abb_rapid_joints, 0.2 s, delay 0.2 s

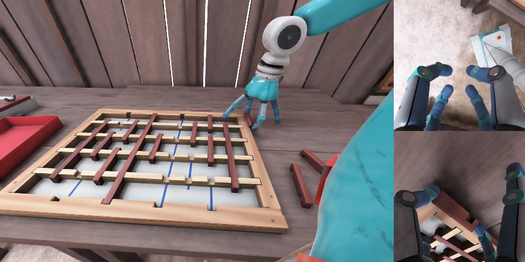R joints 20 93 -51 124 74 -56 -92, 298 -435 37, 6 6 -100, -70 72 0, 72, tips 0 -44 123, 82 0 119, 0 41 123, -81 0 120. L joints 81 79 -73 120 -80 85 -7, 388 303 226, -1 0 -100, 41 -91 0, 31, tips 0 22 123, 22 0 123, 0 -22 123, -22 0 123. Torso joints 492. Base. Head -43 38. Camera 139 -59 278, 58 -54 -61, -68 -73 0
T_ROB_R: MoveAbsJ [20.5,93.2,-51.5,123.9,73.9,-56.2,-92.5], vmax, fine, tool0;
T_ROB_R: g_MoveTo 72.2;
T_ROB_R: Set_thumb [0.0,-44.1,122.9];
T_ROB_R: Set_index [82.2,0.0,119.0];
T_ROB_R: Set_middle [0.0,41.5,123.2];
T_ROB_R: Set_ring [-80.9,0.0,119.7];
T_ROB_L: MoveAbsJ [80.5,78.8,-72.8,120.2,-80.5,85.1,-7.4], vmax, fine, tool0;
T_ROB_L: g_MoveTo 31.0;
T_ROB_L: Set_thumb [0.0,22.3,123.2];
T_ROB_L: Set_index [22.5,0.0,123.0];
T_ROB_L: Set_middle [0.0,-22.1,123.0];
T_ROB_L: Set_ring [-22.2,0.0,122.9];
Set_torso [491.7];
Set_base [0.0,0.0,0.0];
Set_head [-43.1,37.7];

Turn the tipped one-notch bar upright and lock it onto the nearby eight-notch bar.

T_ROB_R: MoveAbsJ [20.1,91.9,-52.0,123.1,72.6,-56.0,-92.2], vmax, fine, tool0;
T_ROB_R: g_MoveTo 57.2;
T_ROB_R: Set_thumb [0.0,-37.9,122.5];
T_ROB_R: Set_index [82.1,0.0,119.1];
T_ROB_R: Set_middle [0.0,31.6,122.1];
T_ROB_R: Set_ring [-81.7,0.0,119.4];
T_ROB_L: MoveAbsJ [80.5,78.8,-72.8,120.2,-80.5,85.1,-7.5], vmax, fine, tool0;
T_ROB_L: g_MoveTo 31.3;
T_ROB_L: Set_thumb [0.0,23.2,122.6];
T_ROB_L: Set_index [22.8,0.0,122.7];
T_ROB_L: Set_middle [0.0,-22.3,122.7];
T_ROB_L: Set_ring [-22.2,0.0,122.6];
